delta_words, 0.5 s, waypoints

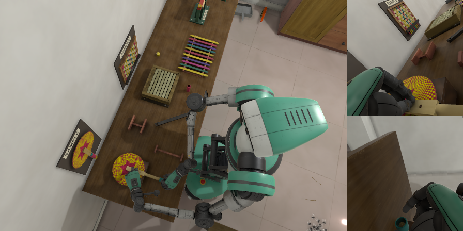R 17 1357 92, -62 77 14, -25 -3 -97, 21, tips 16 22 124, 15 72 125, 7 44 68, -10 41 61, -21 39 56. L -148 1345 140, -13 90 41, 27 43 -86, 0, tips 17 -50 122, 25 -54 126, 6 -48 123, -10 -43 56, -22 -42 51. Base. Camera 1413, 5 94 34, 100 -5 0

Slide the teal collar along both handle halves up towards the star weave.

R right 10 down 4 near 2 tipaway 1 cw 3 tipleft 5 close 1t499500500i500499500m499500506r500500504l500500503 L down 6 tipaway 0t500489495i497509496m499506497r500501501l500500500 B500500500
